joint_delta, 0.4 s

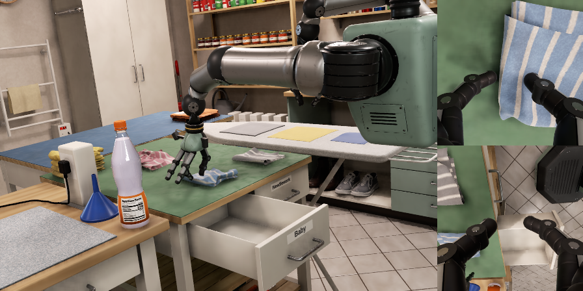R joints 135 47 -121 115 -75 30 -25, 480 -237 1085, 1 10 -99, -100 1 -1, 30, tips 0 -24 145, 23 103 129, 0 23 147, -23 102 129. L joints 96 0 -120 42 -68 21 -134, 716 88 896, 12 0 -99, -1 -100 0, 31, tips 0 25 145, 23 -103 129, 0 -23 147, -23 -102 129. Torso joints 725. Base. Camera -382 1098 1347, 68 -70 -24, -73 -67 -10

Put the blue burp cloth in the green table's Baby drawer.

R500500500501500500501501t500499500i500499500m500501500r500500500 L485498495489512501497499t500500500m500499500r500500500 B500500500
